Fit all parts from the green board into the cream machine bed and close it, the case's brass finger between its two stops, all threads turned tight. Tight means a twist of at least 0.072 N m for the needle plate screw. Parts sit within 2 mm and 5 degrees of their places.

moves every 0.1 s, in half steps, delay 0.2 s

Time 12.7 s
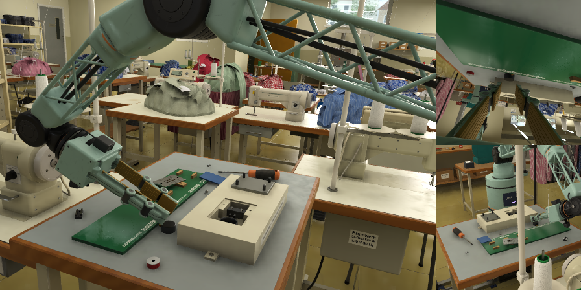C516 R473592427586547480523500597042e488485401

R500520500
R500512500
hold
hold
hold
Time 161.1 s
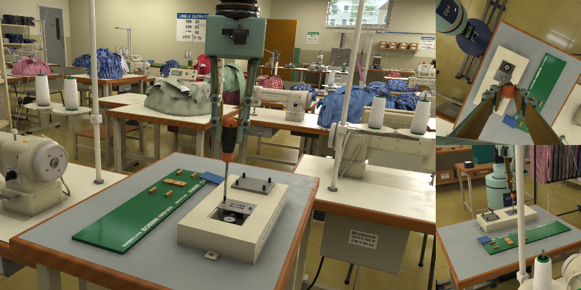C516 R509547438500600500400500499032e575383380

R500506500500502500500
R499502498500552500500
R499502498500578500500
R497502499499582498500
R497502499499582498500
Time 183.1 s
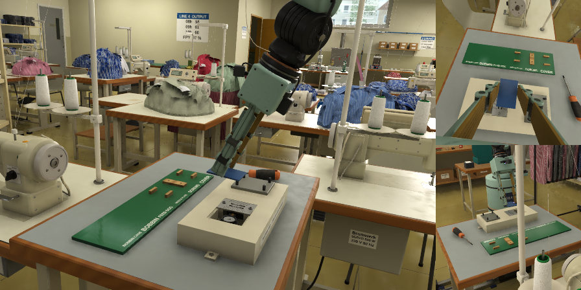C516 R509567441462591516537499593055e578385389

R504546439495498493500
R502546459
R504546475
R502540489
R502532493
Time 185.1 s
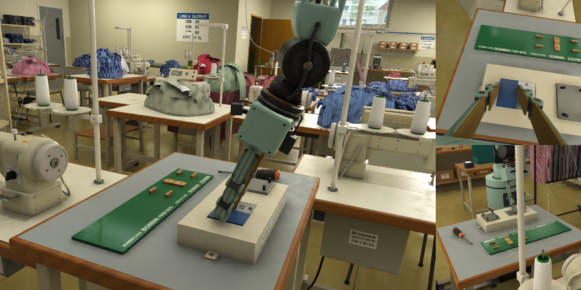C516 R510585423466593512536501593055e563392391

hold
R500500500
R500500500
hold
R500498500
R500490500
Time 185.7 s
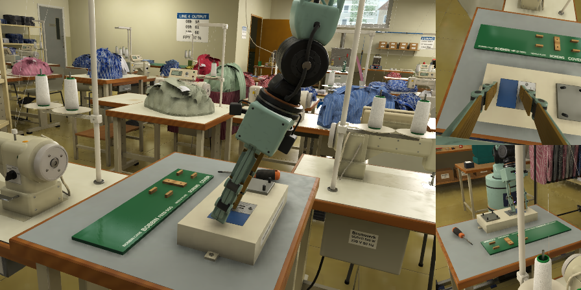C516 R510585423466593512536501593068e563392391

R500478500
R502464499
R501454497499500503500
R507450495
R513452493495498504500
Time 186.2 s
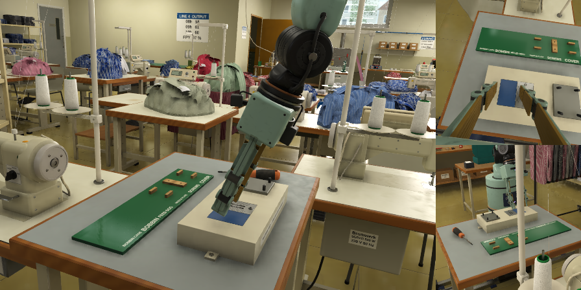C516 R510579423466593512536501593068e567389388

R516454490494498506500
R521452488493498505500
R525450481495496504500
R527452480496498501500
R529454479499500496500
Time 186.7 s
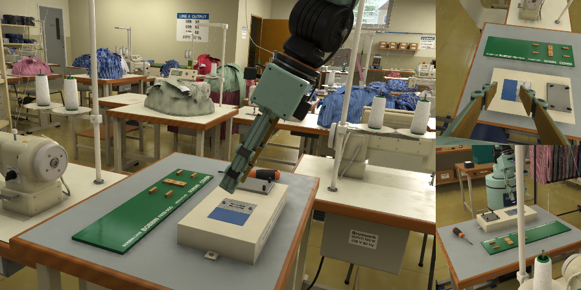C516 R514565420462592508534506594068e580381380

R527454476
R526456476504502494500
R524458479506502494500
R517466483504502494500
R513476489
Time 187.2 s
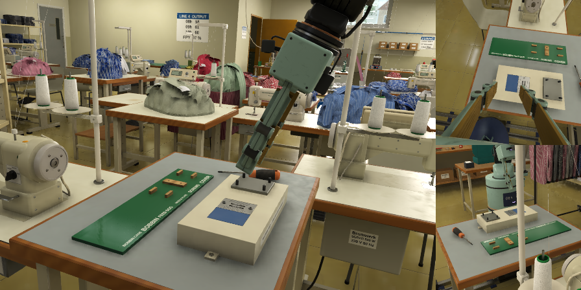C516 R522552415464593510535503594068e595373366

R507486495
R503494497499500498500
R500498500
hold
hold
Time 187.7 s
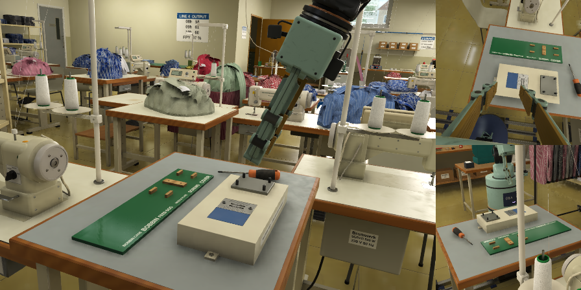C516 R524547413466593512536501593068e602371358

hold
hold
hold
hold
hold
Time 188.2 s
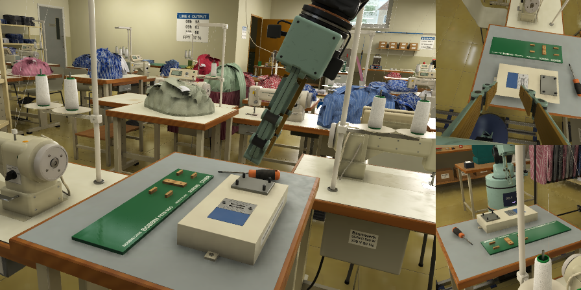C516 R524547413466593512536501593068e602371358

hold
hold
hold
hold
hold
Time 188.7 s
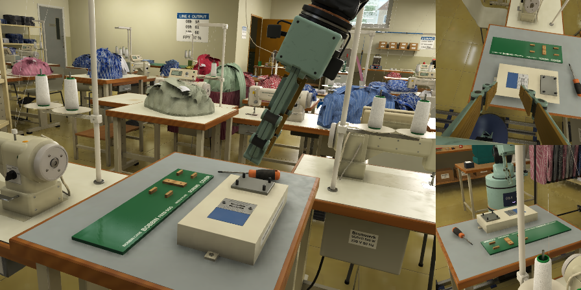C516 R524547413466593512536501593068e602371358

done
